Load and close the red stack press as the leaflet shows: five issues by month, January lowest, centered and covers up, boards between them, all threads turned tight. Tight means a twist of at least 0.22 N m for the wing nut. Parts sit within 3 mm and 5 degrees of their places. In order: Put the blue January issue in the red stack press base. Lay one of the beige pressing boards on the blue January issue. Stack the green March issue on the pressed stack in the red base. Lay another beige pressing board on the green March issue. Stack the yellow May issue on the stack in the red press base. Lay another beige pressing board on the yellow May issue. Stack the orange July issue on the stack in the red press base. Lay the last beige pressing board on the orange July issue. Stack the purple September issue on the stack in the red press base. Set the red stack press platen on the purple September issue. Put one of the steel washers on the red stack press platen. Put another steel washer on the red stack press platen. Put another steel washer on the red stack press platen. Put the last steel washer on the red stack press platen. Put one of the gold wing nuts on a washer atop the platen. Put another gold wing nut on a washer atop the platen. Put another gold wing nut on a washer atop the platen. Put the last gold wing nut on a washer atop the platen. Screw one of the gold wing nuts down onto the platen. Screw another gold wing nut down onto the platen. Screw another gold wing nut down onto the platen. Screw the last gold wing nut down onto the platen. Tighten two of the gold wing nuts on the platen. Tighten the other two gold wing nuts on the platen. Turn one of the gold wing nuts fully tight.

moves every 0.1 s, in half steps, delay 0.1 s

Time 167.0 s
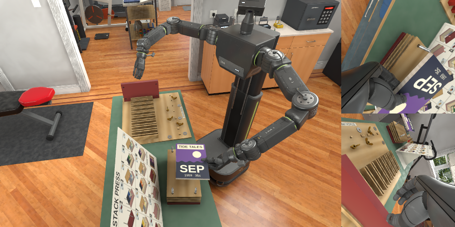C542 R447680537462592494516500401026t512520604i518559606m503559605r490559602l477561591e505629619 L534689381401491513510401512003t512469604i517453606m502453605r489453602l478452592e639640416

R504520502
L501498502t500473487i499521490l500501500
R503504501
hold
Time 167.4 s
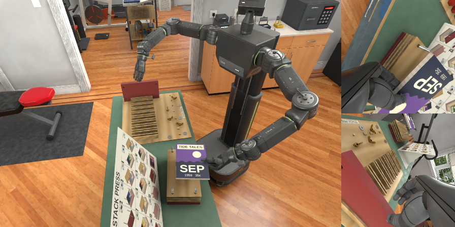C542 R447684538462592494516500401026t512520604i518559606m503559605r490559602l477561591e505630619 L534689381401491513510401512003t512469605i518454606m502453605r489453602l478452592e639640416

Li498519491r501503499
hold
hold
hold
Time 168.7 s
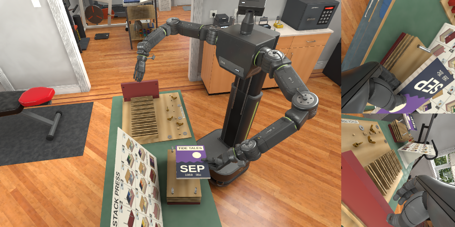C542 R447684537462592494516500401026t512520604i518559606m503559605r490559602l477561591e504630619 L534690381401491513510401511003t511470605i517455606m503453605r490453602l477453592e639640416

R502540503 L504542499526500495500
R501546502 L503552501523500487500
R501544502 L501552502515500483500t501477490i499515493m501506497
R501536502 L499544503508500483500t500492497i500505498m500502499r500501500e464498500
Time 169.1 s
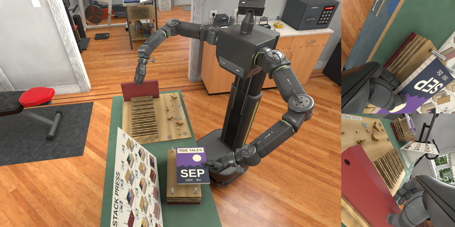C542 R447690537461592494516500401026t512520604i518559606m503559605r490559602l477561591e504632618 L535697380401493512507400498003t511470605i517454606m503453605r490453602l477453592e635644416

R502524503t500503500i500496500m500497500r500497500l500497500 L501532502503498486500t500501500i500499500m500499500r500499500l500499500e470496498
R504514502t500505500i500494500m500495500r500495500l500495500 L501516502t500501500r500498500l500498500e483500499
Rt500505500i500494500m500495500l500495500 L501506502t500501500i500498500m500498500r500497500l500497500e490502499
Rt500504500i500493500m500494500r500495500l500495500 L501502502t500501500i500498500m500497500r500497500l500497500
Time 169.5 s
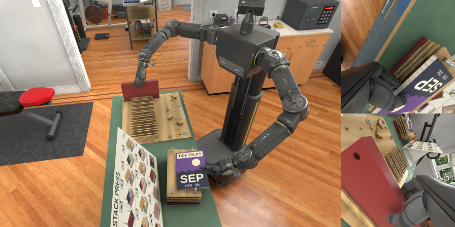C542 R447696537461592494516500401021t513522604i518556606m503557605r490557602l477558591e504633618 L535703380401501511498400495007t511472605i518453606m502452605r490452602l478452592e631643416

Rt500504500i500499500m500494500r500495500l500496500 Lt500505500i500493500m500494500r500494500l500494500
Rt500499500m500494500r500495500l500495500 L501498502501500497500t501509500i500489499m500489500r500492500l499491500
R501498502t501507498i499494498m500499499r500493500l500493500 L499498503500502493500t501509499i499486498m501489500r500492500l500492500
R501496502t502520493i499488496m500497497r500498499 L498498504498502482500i500491499r500493500l500492500
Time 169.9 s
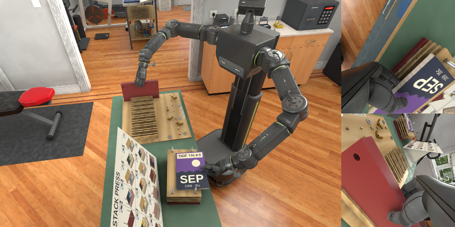C542 R447696537461592494516500401016t512524605i518553606m503551606r490551602l476553591e504633618 L535704380401502511498400495018t511476605i518446606m502446605r490446602l477446592e631643416

R501490502t503530487i499483494m501494496r500496498 L495496503497502473500t501503500i500497500m501498500r500495500l500495500
R501476502t504532485i499484494m501493497r501495498l501499500 L493498504494500466500l500495500
R501456502r501496499l501498500 L493498504494500461500r500499500
R503432501i499484493e503478508 L501500502495500463500r500501500l500499500
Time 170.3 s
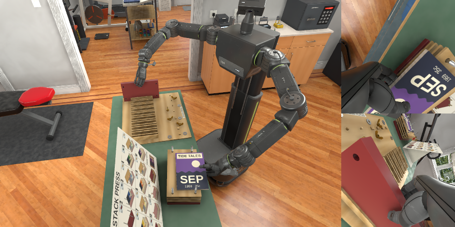C542 R447695537461592494516500401013t513525604i517550605m504551605r489550602l476549592e504633618 L534704381402515512484401496031t512483605i517438605m503439605r490438602l477438592e627638415

R503412501i500483493r500495498e504472507 L511502502495500467500t500499500e469472501
R503392501t503530486l501497499 L526502507496500476500e500488500
R506376501 L540502510l500501500
R506368501t500528487i502480491m500493497l500498500 L543498510
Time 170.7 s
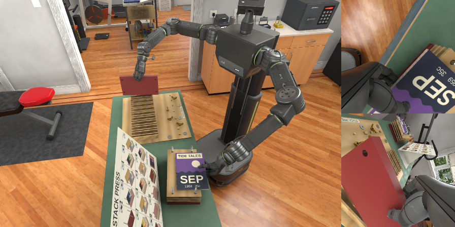C542 R447682537461592494516500401012t515527604i515552606m504551605r490548602l477548592e505629620 L535706381407535511465406499030t513482605i517439605m504440605r490439602l477436592e623633415

R506372501 L537498509
R503394501 L523498506
R502422499t496529487i494483493m500494498r501497499l501498499
R500454500
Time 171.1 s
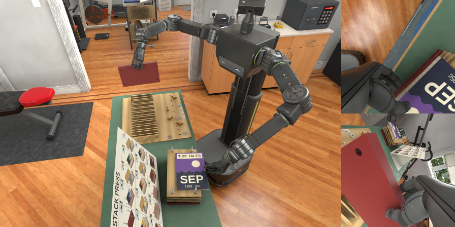C542 R447661537460592494516500401012t517524605i524549605m504550605r489549602l476547592e506624620 L541706382408537511463407500030t513482605i517439605m504440605r490439602l477437592e628632414

Rt497532485m500495498l503499499
R504490502
Rt497529487i499480492m500493497l504500500
hold
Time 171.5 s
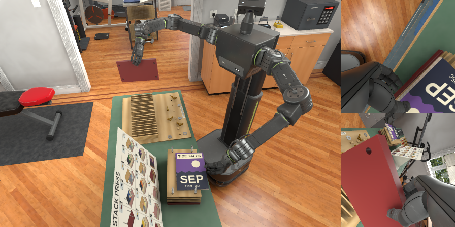C542 R447656537461592494516500401012t515527604i517552606m503551605r490549602l477546591e505623620 L541706383408537511463407500030t513482605i517439605m504440605r490439602l477437592e629632415

hold
Rt498528487i504478491r500498499l498501500 L503490501502502499500
L500480500502504499500
L497470499502506499500
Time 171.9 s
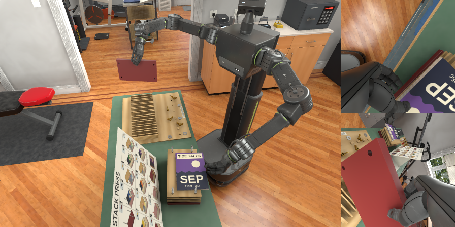C542 R447656537461592494516500401012t514527604i513552606m503550605r490548602l479547591e505623620 L541706383408537511463407500030t513482605i517439605m504440605r490439602l477437592e629632415

L490468499503508501500
Rt497528487i502479491l501499500 L477476498
L463486498
L456494498
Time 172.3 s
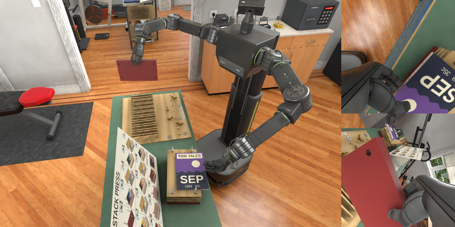C542 R447656537461592494516500401012t513527604i514552606m503551605r490549602l477548592e505623620 L539701382408537515462407500030t513482605i517439605m504440605r490439602l477437592e627630415

Ri504478491l500499500 L457498500
L468500499
L481498500
hold
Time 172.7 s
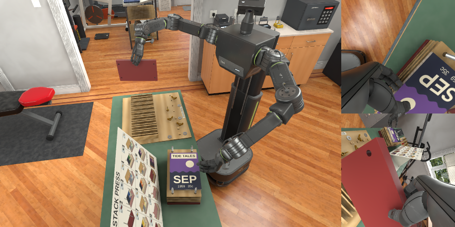C542 R447656537461592494516500401012t513527604i514552606m503551605r490549602l477547592e505623620 L532700382408537516463407500030t513482605i517439605m504440605r490439602l477437592e620632415

hold
Rt497528486i503478490m501494497r500498499l499499500 Li500501500
hold
hold
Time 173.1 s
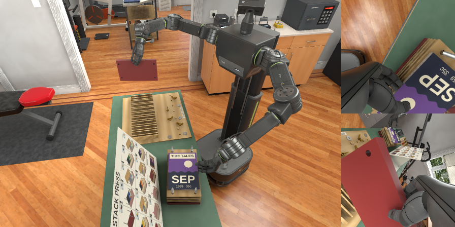C542 R447656538461592494516500401012t513527604i514552606m503551605r490549602l477547592e505623620 L531700382408537516463407500030t513482605i517439605m504440605r490439602l477437592e619632415

L501498502
R506496498i502480491 L503498501
R516496487501506494500 L510492501498500508500
R529494471501514487500i501481492m500495498r500498500 L520486501499498520500
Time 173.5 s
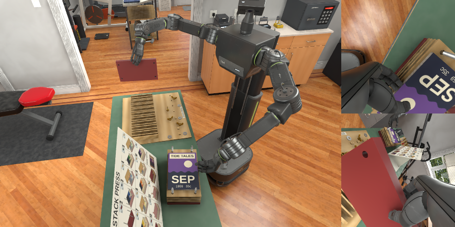C542 R447656537461592494516500401012t512526604i516551606m503550605r490549602l477548592e505623620 L530700382408537516463407500030t513482605i517439605m504440605r490439602l477437592e619632415

R552494447502526475500i498486494l500497499 L537476502500498536500
R572492424505538463500i497488495e477470450 L547466503498498549500
R587492407507546455500 L548458504498504559500
R595492400507550452500t500531486i498486494r500496499 L544452509496514563500i500499500
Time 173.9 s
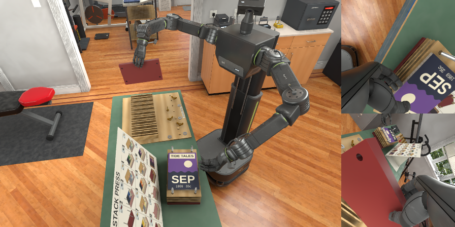C542 R454656530473596499502500400013t510525604i519550605m503550605r489550602l477549592e503621616 L534697382403521515479402500029t513482605i517440605m504440605r490439602l477437592e630634415

R594494398506552451500 L537450524493526562500
R591498402508554450500i499484493l501497499 L531448544490536554500t500501500m500499500r500499500l499499500
R582498410507554448500e479466413 L530450571487542546500i500499500
R576498419507554448500t501530486 L532450596486548538500t500502500i500499500m500498500r500498500
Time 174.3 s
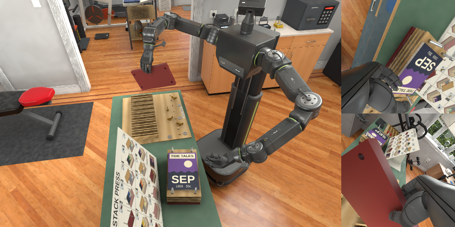C542 R471656512503600508473508404013t510525604i519550605m503550605r489549602l476548592e498615602 L541688386404488526513401503030t513482605i517439605m504439605r490439602l477437592e644641416

R568496429505554449500i497486494m500496498 L534450614485550531500l500499500
R564498434505554449500 L537452622485552529500t500502500i500499500m500498500l500499500
R562498438507554448500 L535454623486550526500i500499500m500499500r500499500l500499500
R561500439507554448500 L532458615486548523500
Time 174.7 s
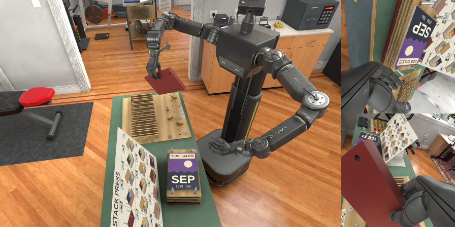C542 R484656498535594505449524417013t510525604i520550605m503550605r489549603l477548592e496611590 L547680404419474553533406504033t513484605i517438605m504437605r490437602l477436592e652641418

R561500439507554448500t502530487i497484494m501496499r501496498l501497499e497494444 L525466593490538518500
R561500439505554449500e499494448 L520474568493528514500
R562500441505554449500e499498448 L513484542495518508500
R562500441507554448500t503530487i497483493r501497499e500502452
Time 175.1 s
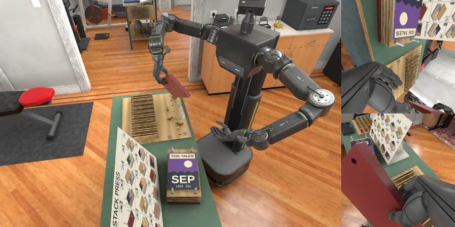C542 R495656487562578493436545438013t511525604i520551606m503551605r489549602l477548592e495610580 L552673421436469571544410501035t512485605i517437605m504437605r490437602l477435592e656640420

R563502442507552448500e499508455
R563502442507552448500e502506458
R563502442505554449500i497482492
R564502444505554449500
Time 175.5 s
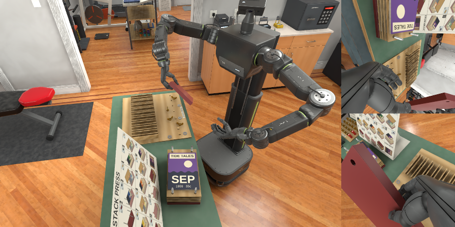C542 R506656475577558474437567461013t511526604i520551606m503551605r490549602l478547592e495610572 L553673423440469574546411500035t512485605i517437605m504437605r490437602l477435592e656640420

R564504444505550453500
R564506444505544456500
R561510443503532467500t503531486l500499500
R556514447500522478500e511500447
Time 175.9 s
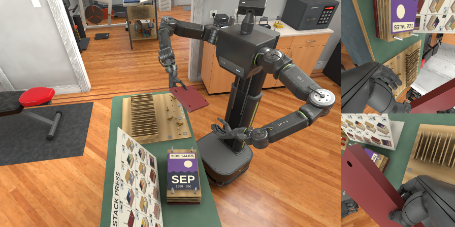C542 R517656464579537451449584481013t511525605i522550606m503550605r490549602l478547591e496611566 L553673423440469574546411500035t512485605i517437605m504437605r490437602l477435592e656640420

R544512457
R529508471
R517504486499502498500t504531486i495482492l500498499
hold
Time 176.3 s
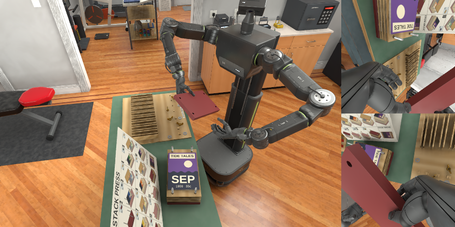C542 R525659455577530444456589486013t511525605i522550606m503550605r490549602l478548592e498611557 L553673423440469574546411500035t512485605i517437605m504437605r490437602l477435592e656640420

hold
hold
hold
Rt505530486i499480491
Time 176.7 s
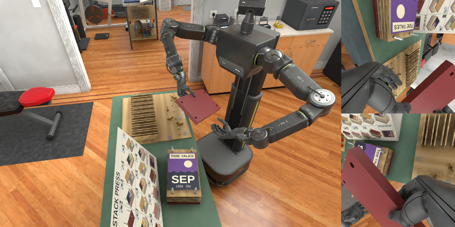C542 R526659454577530444456589487013t512526604i518551606m503551605r490549602l478546591e498611556 L553673423440469574546411500035t512485605i517437605m504437605r490437602l477435592e656640420

hold
R499496506 L501498504
R500496507l499501500
hold
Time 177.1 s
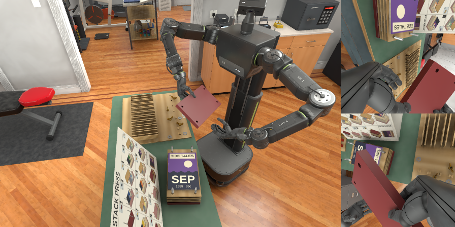C542 R526659454577530444456589487013t513527604i513552605m503551605r490548602l478546591e498610556 L553673423440469574546411500035t512485605i517437605m504437605r490437602l477435592e656640420

L501498504
hold
Rt503528487i503478491
hold
